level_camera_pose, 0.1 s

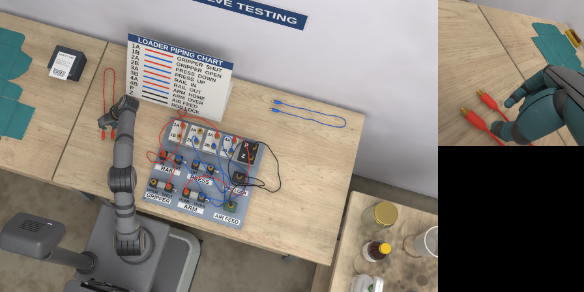R -409 1901 648, 0 100 -3, -100 0 -6, 12, tips 13 22 104, 13 57 106, 5 37 62. Base. Camera 1957, 2 96 29, 100 -2 0
R398975412500600497400500494012t500500500i500500500m500500500 B500500500

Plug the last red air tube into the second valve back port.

R398980412500600497400500494012m500500501
